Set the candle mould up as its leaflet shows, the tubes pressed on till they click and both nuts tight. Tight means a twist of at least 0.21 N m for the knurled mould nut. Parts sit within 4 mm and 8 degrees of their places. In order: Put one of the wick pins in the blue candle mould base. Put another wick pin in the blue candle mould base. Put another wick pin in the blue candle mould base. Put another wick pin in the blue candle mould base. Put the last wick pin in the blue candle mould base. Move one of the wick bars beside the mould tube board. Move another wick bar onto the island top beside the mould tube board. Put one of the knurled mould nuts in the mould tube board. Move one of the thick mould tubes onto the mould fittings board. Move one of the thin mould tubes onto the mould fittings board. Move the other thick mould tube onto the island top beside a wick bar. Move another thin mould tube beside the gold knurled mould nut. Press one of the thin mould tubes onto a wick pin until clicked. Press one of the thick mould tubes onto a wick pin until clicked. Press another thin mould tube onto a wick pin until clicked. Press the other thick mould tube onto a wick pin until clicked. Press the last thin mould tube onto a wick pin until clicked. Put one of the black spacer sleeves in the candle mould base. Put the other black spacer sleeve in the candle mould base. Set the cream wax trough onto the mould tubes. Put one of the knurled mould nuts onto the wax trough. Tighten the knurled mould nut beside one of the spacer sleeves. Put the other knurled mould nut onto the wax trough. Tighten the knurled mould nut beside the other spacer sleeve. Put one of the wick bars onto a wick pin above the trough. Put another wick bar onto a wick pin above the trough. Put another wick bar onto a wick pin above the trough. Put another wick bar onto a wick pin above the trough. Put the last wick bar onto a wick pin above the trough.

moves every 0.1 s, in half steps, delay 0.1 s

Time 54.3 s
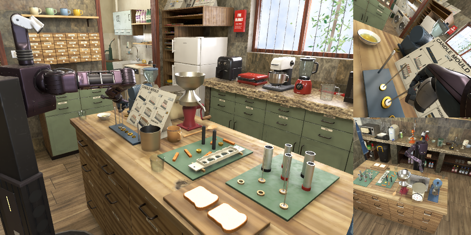C519 R410620633503600509533491594000t515532590i516544592m506537555r491535549l482534545e436551555

R500500504
R500502504
hold
hold
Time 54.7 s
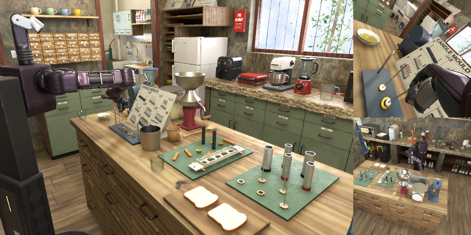C519 R411620634503600509533491594000t515532590i516544592m506537555r491535549l482534545e435551556

R496500500
hold
hold
R498500499
hold
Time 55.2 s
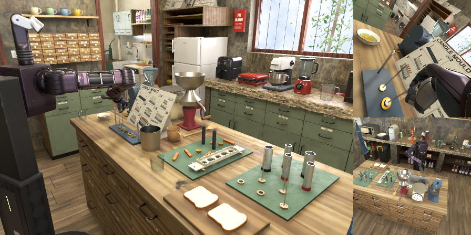C519 R411620634503600509533490594000t515532590i516544592m506537555r491535549l482534545e435551556

R498502499
R497502498
R497502498
R497502498
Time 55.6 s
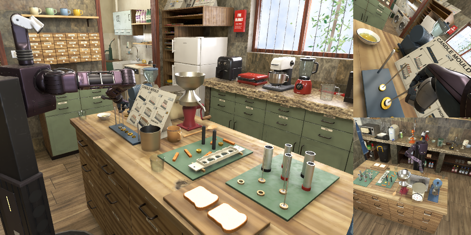C519 R411621634503600509533490594000t515532590i516544592m506537555r491535549l482534545e435552556

R497498501t501503499i501496498
hold
hold
hold
hold
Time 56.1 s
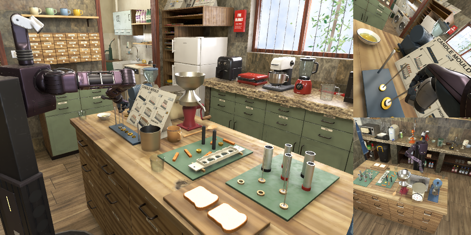C519 R411621634503600509533491594000t515531591i516544592m506537555r491535549l482534545e435552556

hold
R498498499
R498496499
hold
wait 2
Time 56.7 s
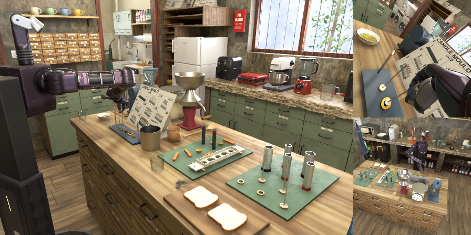C519 R411620634503600509533491594000t515531591i516544592m506537555r491535549l482534545e435551556

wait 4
R497498498
R495500497
hold
R497502498
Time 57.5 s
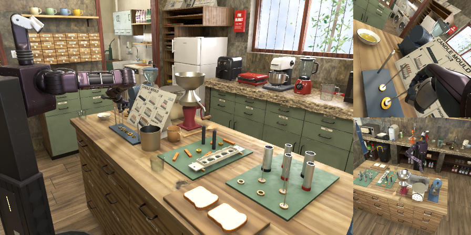C519 R411620634503600509533490594000t515531591i516544592m506537555r491535549l482534545e435551556

hold
R498502499
hold
R497502498
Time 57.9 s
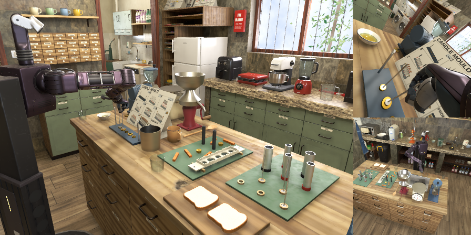C519 R411621634503600509533490594000t515531591i516544592m506537555r491535549l482534545e435552556

R497502498
R497502498
R498502499
R498502499
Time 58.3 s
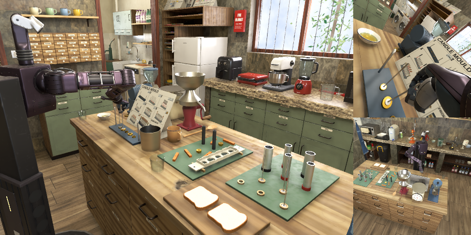C519 R411622634503600509533490594000t515531591i516544592m506537555r491535549l482534545e435552556

R498504499
R496504500
R496504500
hold
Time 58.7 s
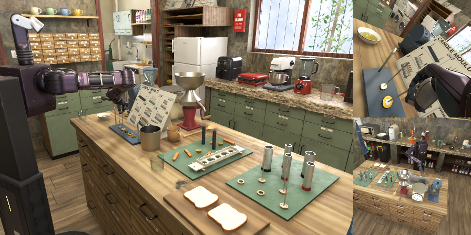C519 R411623634503600509533491594000t515531591i516544592m506537555r491535549l482534545e435553556

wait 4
R498500499
hold
hold
R498500499t501502499i500498499
R498498499t500500501i500499500
R498496499t500498500i500502500
R498492499t500496500i500504500
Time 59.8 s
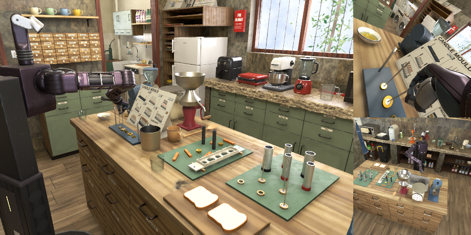C519 R411623634503600509533491594000t515531591i516544593m506537555r491535549l482534545e435553556

R497474501t500493499i499510499m500500502r500500501l500500501
R497454501498500499500m500499504l500500502
R496432500t499499500i499505500m500500505r500500502
R497424501495500502500m500500504e501446494
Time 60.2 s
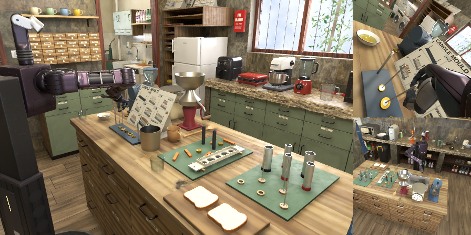C519 R411617634503600508533491594008t515524590i515553592m506537558r491535550l482534546e436550555

R497440501489500503500m500500503r500500502l500500501
R499466502484500505500l500500501
R497488501486500504500r500500502l500500501
Rl500500501
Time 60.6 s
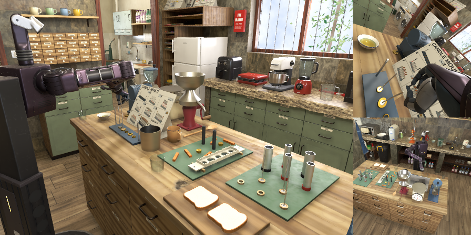C519 R411607634501600501533499594006t514526591i515553592m506537562r492535552l482534548e435542555

R498498499r500500502l500500501
hold
hold
Rr500499501 B500499500
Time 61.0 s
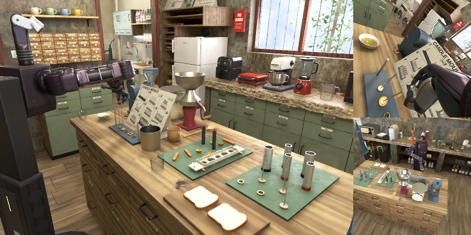C519 R411607634500600500533500594006t514526591i515553592m506537562r492535554l481534549e435541556

B498496500
B496491500
B493486500
B491481500
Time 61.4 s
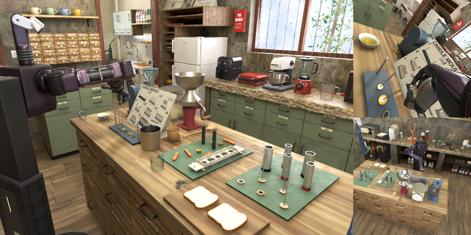C519 R412607632500600499533500594006t514526591i515553592m506537562r492534555l481534549e436541554

B489477500
B487472499
B485468499
B483464500
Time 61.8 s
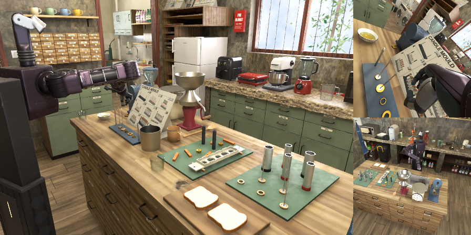C519 R420607622500600499533500594006t514526591i515553592m506537562r492534555l481534549e443541545

B481460500
B479456499
B478453499
B476449500
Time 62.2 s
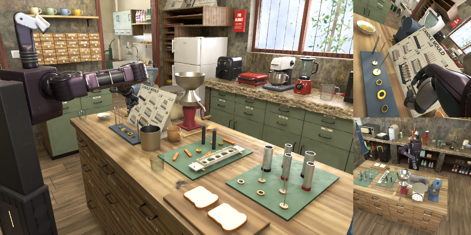C519 R431607606500600500533500594006t514526591i515553592m506537562r492534555l481534549e454541530

B475446500
B474444499
B473442499
B471439500
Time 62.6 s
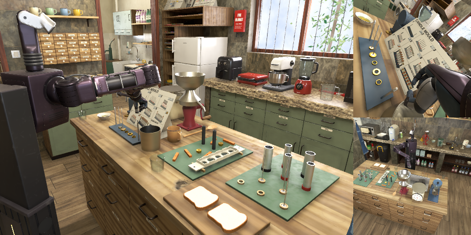C519 R447607586500600500534500594006t514526591i515553592m506537562r492534555l481534549e469541510

B471438500
R496498500 B470436499
B470436499
B469435499
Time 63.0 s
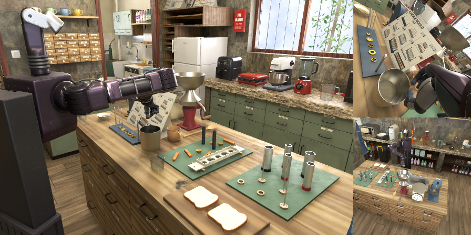C519 R465607562500600500534500594006t514526591i515553592m506537562r492534555l481534549e486541487

B469435499
B470435499
B470435500
B470436500
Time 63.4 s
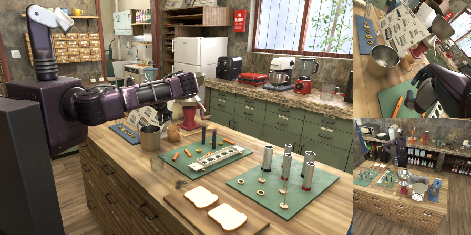C519 R483607537500600500534500594006t514526591i515553592m506537562r492534555l481534549e505541462

B470437499
B471439499
B472441499
B473443499
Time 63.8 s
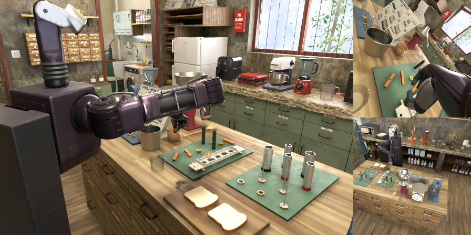C519 R501607513500600500534500594006t514526591i515553592m506537562r492534555l481534549e522541438

B474445499
B476449500
B477452500
B479455500
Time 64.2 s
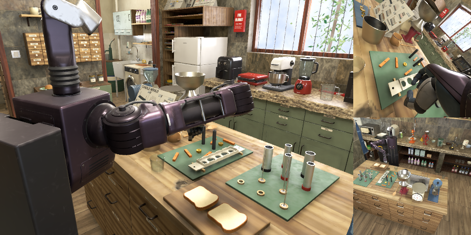C519 R516607492500600500534500594006t514526591i515553592m506537562r492534555l481534549e538541416

B481458500
B483463499
B484467499
B486470500
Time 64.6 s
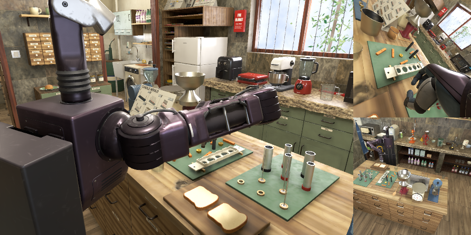C519 R528607477500600500534500594006t514526591i515553592m506537562r492534555l481534549e549541400

B488475500
B490479500
B493485500
B495489500
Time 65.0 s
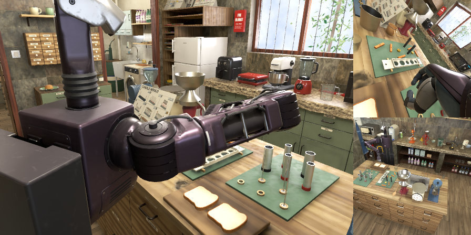C519 R534607467500600500534500594006t514526591i515553592m506537562r492534555l481534549e557541390

hold
B499498500
hold
hold
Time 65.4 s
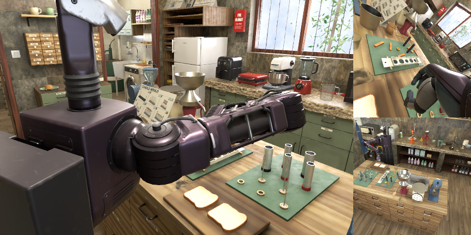C519 R536607466500600500534500594006t514526591i515553592m506537562r492534555l481534549e559541388

hold
R528500486
R560502473503500499500
R594502460505500498500
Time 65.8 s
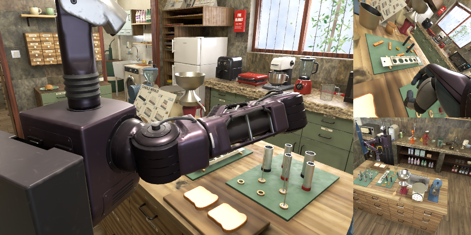C519 R539607465501600500534500594006t514526591i515553592m506537562r492534555l481534549e559541386

R612504451505500498500e528504413
R626504447505500498500e523500415
R626502447505500498500
R626502447505500498500
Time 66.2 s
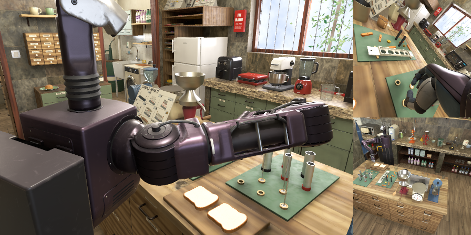C519 R561608455501600503534496594006t514526591i515553592m506537562r492534555l481534549e564542371

R627504445505500498500
R624504446506500497500
R615504450
R593502461504500497500
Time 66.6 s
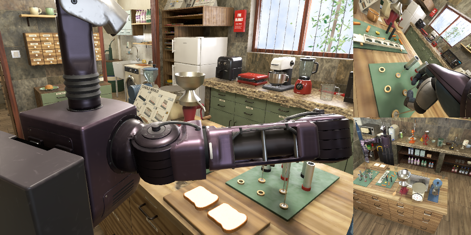C519 R586609445502600507534493594006t514526591i515553592m506537562r492534555l481534549e566544359

R567500472
R535500485e499500497
R514500491501500498500e501500498
R501498498e500498500
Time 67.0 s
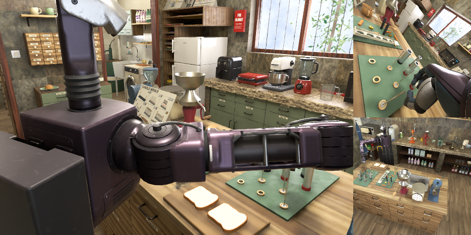C519 R598610440502600508534491594006t514526591i515553592m506537562r492534555l481534549e567546356

hold
hold
hold
hold
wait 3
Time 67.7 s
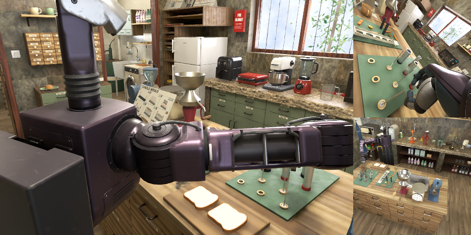C519 R599609440503600509534491594006t514526591i515553592m506537562r492534555l481534549e567546356

R496498500
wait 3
R495516504
R496536507
R496550507
R498550504
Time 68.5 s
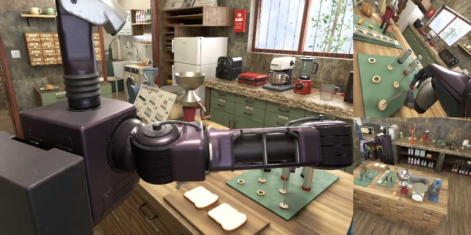C519 R598613441503600509534491594006t514526591i515553592m506537562r492534555l481534549e567547357

R497548501
R496540498
R496526498
R496512498
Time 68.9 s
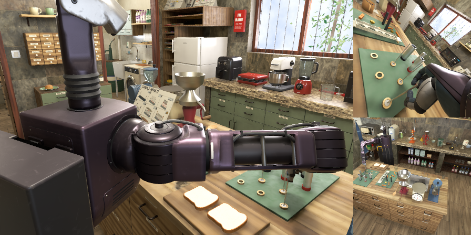C519 R598622441503600509534491594006t514526591i515553592m506537562r492534555l481534549e566552360

hold
hold
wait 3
Rt500504500i500494500l501499501
hold
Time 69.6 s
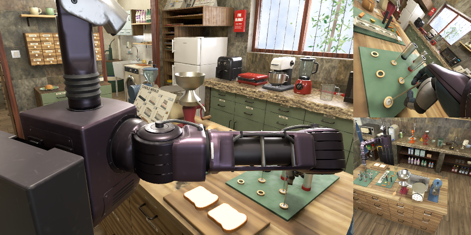C519 R598624441503600509534491594006t514526591i515553592m506537562r492534555l481534549e566552361

Ri501494500
Rt500503500i501494499
Ri501494499
Rt500503499
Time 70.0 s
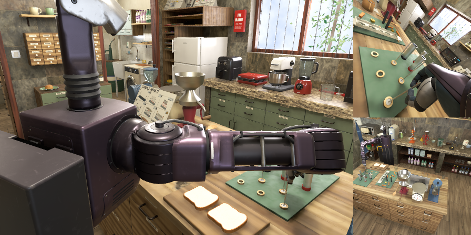C519 R598624441503600509534491594000t514530591i516546592m506537562r492534555l482533550e566552361

Rt500500499i500499499
Rt501502498i501497498m500500498r500500498l500500499
Rm500500497l500500498
Rt501504498r500500497
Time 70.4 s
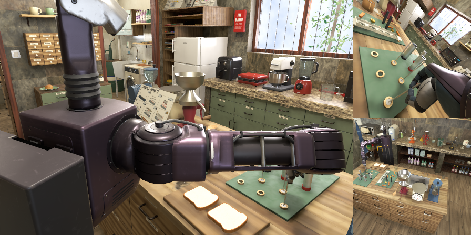C519 R598624441503600509534491594000t514530591i516544592m506537561r492534555l482533549e566552361

Rm500500497l500500498
Rr500500498l500500498
Rm500500497r500500498
Ri500497498l500501498
hold
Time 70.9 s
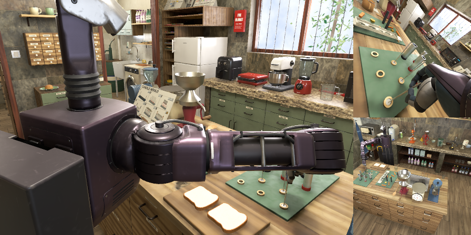C519 R598624441503600509534491594000t515531590i517544592m506537557r492534551l482533546e566552361

hold
R494470499r500501499
R487442502
R465416511e501456482
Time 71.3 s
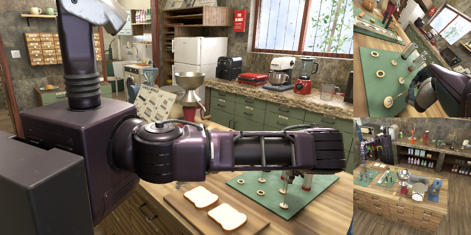C519 R598623441503600509534491594000t515531590i516544591m506537556r492534550l482534545e566552360

R439412520498500499500
R411420530
R394438536
R385446541
